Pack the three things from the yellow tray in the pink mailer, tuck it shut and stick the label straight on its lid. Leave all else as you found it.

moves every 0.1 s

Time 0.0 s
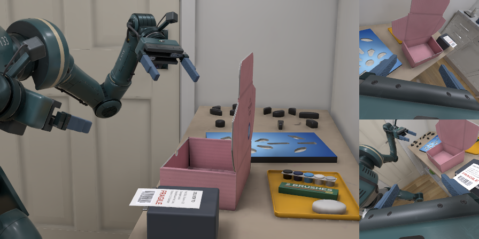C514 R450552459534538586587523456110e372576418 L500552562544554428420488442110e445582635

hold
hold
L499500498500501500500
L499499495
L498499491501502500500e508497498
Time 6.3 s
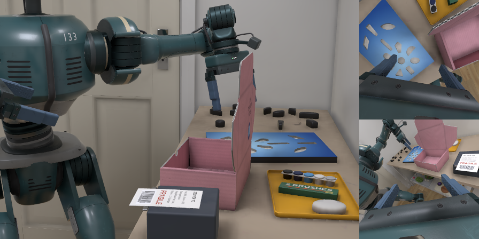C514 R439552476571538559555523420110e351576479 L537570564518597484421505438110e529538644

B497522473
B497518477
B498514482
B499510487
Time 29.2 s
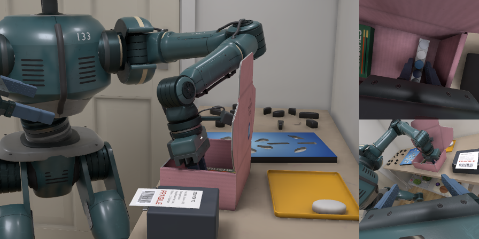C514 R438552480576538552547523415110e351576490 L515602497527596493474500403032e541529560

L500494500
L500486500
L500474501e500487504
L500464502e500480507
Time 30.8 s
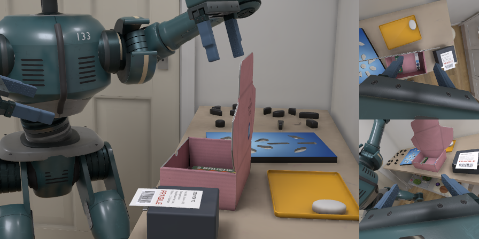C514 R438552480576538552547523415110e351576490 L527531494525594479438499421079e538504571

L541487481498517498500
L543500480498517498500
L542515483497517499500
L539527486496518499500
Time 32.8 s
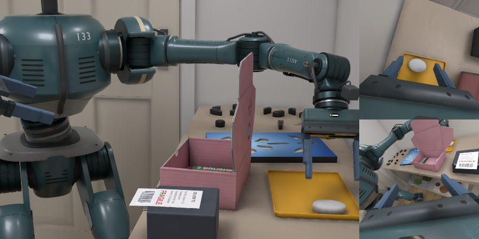C514 R438552480576538552547523415110e351576490 L574586477495587450400500509079e548538574

L500504500500501500500
L500509500
L499515500500502500500
L498519500
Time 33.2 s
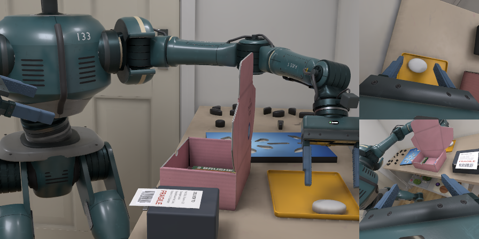C514 R438552480576538552547523415110e351576490 L574591477494587450401500512079e548540574

L499520501500501500500
L499519501500501500500
L500517500
L500514500
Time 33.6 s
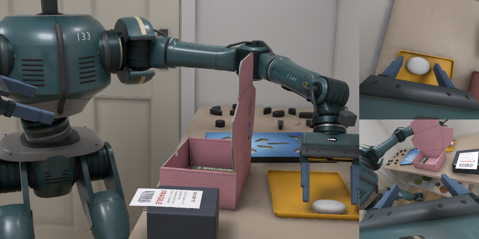C514 R438552480576538552547523415110e351576490 L573598478494587451401500513079e548543573

L500510500
L500506500
L500503500
hold
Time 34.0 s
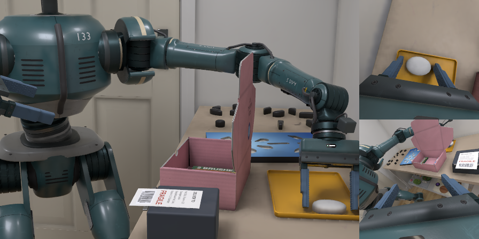C514 R438552480576538552547523415110e351576490 L573601478494587451401500513079e548545573

hold
L500500500500500500496
hold
L500500500500500500496
L500500500500500500496
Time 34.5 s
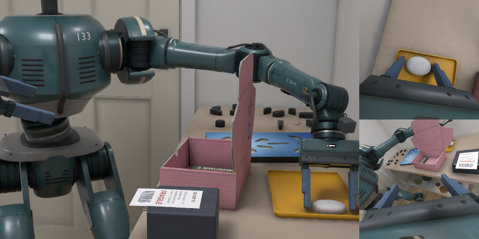C514 R438552480576538552547523415110e351576490 L573601478494587451401500513073e548545573

L500500500500500500496
L500500500500500500496
L500500500500500500496
L500500500500500500496
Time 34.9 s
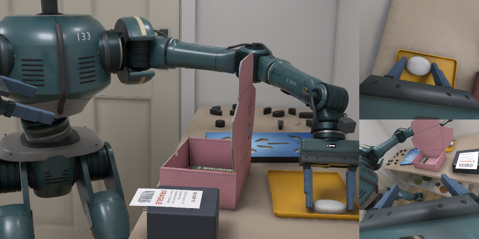C514 R438552480576538552547523415110e351576490 L573601478494587451401500513065e548545573

L500500500500500500496
L501500500500500500496
hold
L500500500500500500496
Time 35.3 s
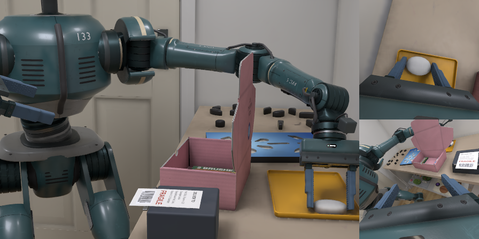C514 R438552480576538552547523415110e351576490 L574601478494587451401500513063e548545573

hold
hold
L500496500
L500492500
L498484501
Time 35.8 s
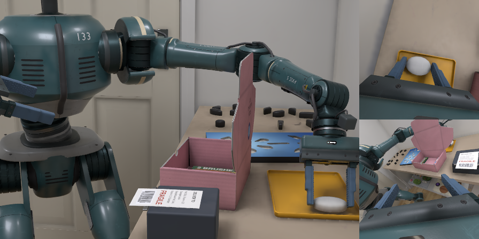C514 R438552480576538552547523415110e351576490 L573599478494587451401500513063e548544573

L497477503
L494468504e504483508
L491461506501500500500
L489456508502500500500
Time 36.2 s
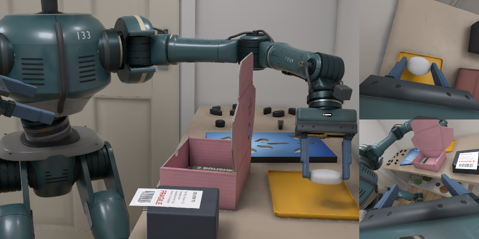C514 R438552480576538552547523415110e351576490 L571587479494587451401500512063e549538577

L488453509502500500500
L487451509502500500500
L486450508
L486451508502500500500
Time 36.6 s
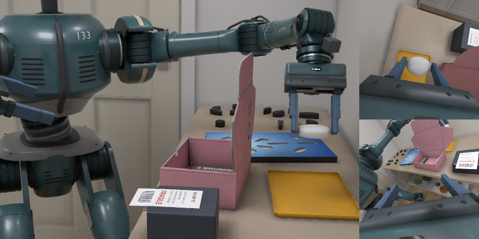C514 R438552480576538552547523415110e351576490 L565565483494588453401500512063e550530580

L486452509
L483453509502500500500
L480454510502500499500e495479501
L477456512502500499500e495479503
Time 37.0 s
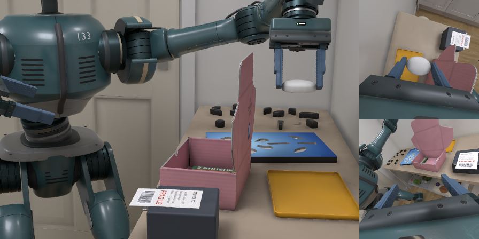C514 R438552480576538552547523415110e351576490 L558545487495589455401500512063e548521580

L474459514502500500500e496483503
L469464515502500500500e496484504
L465470517502500500500
L461478519502500500500
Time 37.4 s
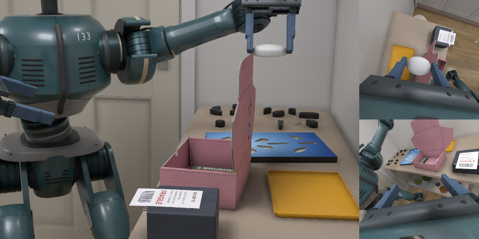C514 R438552480576538552547523415110e351576490 L544529493495590458401500512063e546514582

L459485520502500500500
L458496521502499500500
L459507520502499500500
L464520519503500500500
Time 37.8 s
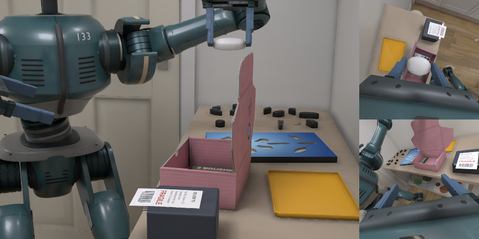C514 R438552480576538552547523415110e351576490 L524527503496592460401501510063e547513586

L470530518503500501500
L478539515502499501500
L485545512502499500500e506514512
L491549509502500500500e505514511
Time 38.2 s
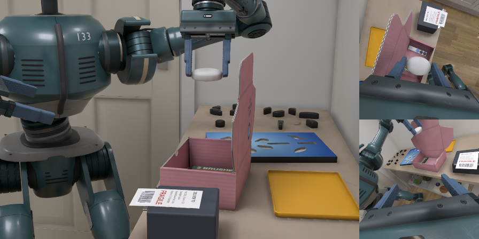C514 R438552480576538552547523415110e351576490 L515545509497593463400500509063e549518591

L496550507502500500500
L501551505502499500500
L504550503502499500500
L505544501502500500500
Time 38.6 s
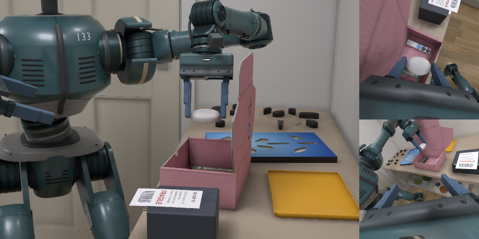C514 R438552480576538552547523415110e351576490 L516567511497594466400500509063e551526594

L505536501
L504526500501500500500
L503516500
L502507500
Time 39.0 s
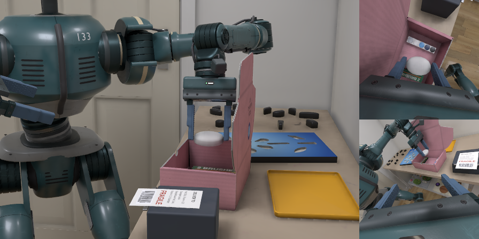C514 R438552480576538552547523415110e351576490 L517577511497595468400500509063e552530595

hold
L500500500
hold
L500500500
L500503500
L500508500
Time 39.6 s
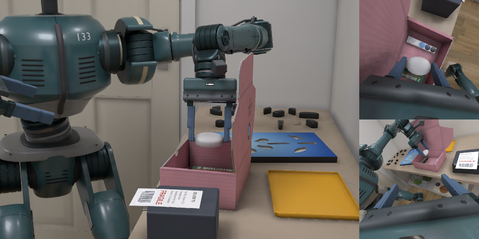C514 R438552480576538552547523415110e351576490 L517578511497595468400500509063e552530595

L500515500e500501500
L500522500
L500527499
L500530500
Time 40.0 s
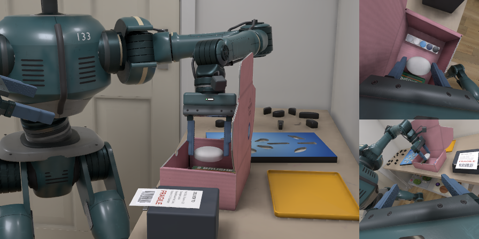C514 R438552480576538552547523415110e351576490 L517587511497595468400500509063e552532595

L500529500
L500526500
L500521500
L499515500500499500500
